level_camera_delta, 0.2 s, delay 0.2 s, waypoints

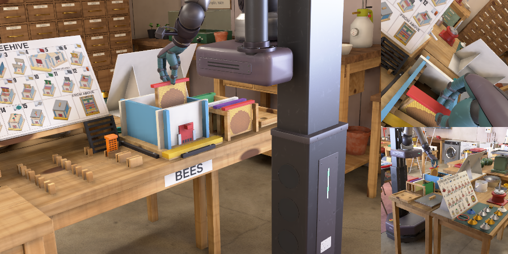R -81 280 1526, 2 100 5, -65 -2 76, 13, tips 14 32 124, 24 60 125, 6 60 124, -10 42 56, -22 42 51. Base. Camera 501, -1 28 96, 100 5 0

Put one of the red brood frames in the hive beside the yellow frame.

R501564499498500501487t502517494i498492497m499494497r500499501l501498501 B500501500
